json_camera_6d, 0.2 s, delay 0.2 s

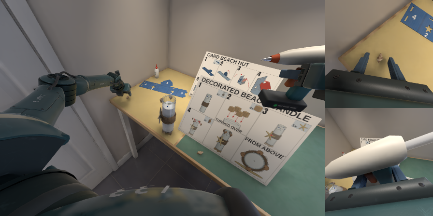R 358 -87 341, 17 -30 94, 98 12 -14, 56. L -245 -93 868, 3 26 97, 100 5 -4, 51. Base. Camera 567, 0 -73 -69
{"right": {"position": [0.358, -0.087, 0.341], "rotation": [0.074, -0.944, -0.321, 0.982, 0.125, -0.141], "gripper": 0.056}, "left": {"position": [-0.245, -0.093, 0.868], "rotation": [0.056, -0.965, 0.257, 0.998, 0.046, -0.043], "gripper": 0.051}, "base": [0.000, 0.000, 0.000]}

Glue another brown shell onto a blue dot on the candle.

{"right": {"position": [0.358, -0.088, 0.340], "rotation": [0.075, -0.944, -0.321, 0.982, 0.125, -0.140], "gripper": 0.054}, "left": {"position": [-0.241, -0.088, 0.876], "rotation": [0.063, -0.964, 0.257, 0.997, 0.052, -0.050], "gripper": 0.033}, "base": [0.000, 0.000, 0.000]}
